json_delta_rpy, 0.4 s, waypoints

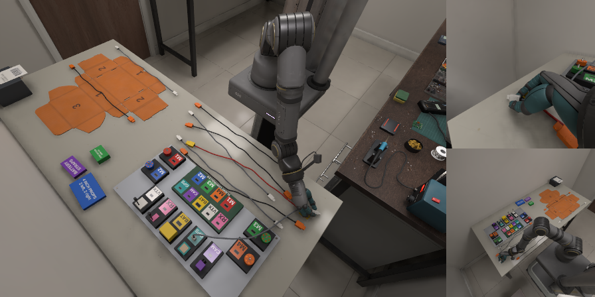R 346 414 10, -24 67 -70, 92 39 6, 3, tips 15 28 105, 14 49 106, 6 37 62. Base. Camera 747 357 696, -45 -36 -82, -67 74 5

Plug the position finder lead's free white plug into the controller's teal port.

{"arm": {"position": {"x": 0.3, "y": -0.8, "z": -2.1}, "rotation": {"roll": -0.1, "pitch": 0.0, "yaw": 0.0}, "grip": 0.00, "thumb": {"thumb_x": -0.5, "thumb_y": 16.8, "thumb_z": -5.3}, "index": {"index_x": 3.5, "index_y": -18.9, "index_z": -7.2}, "middle": {"middle_x": 0.0, "middle_y": 0.0, "middle_z": -3.0}}}
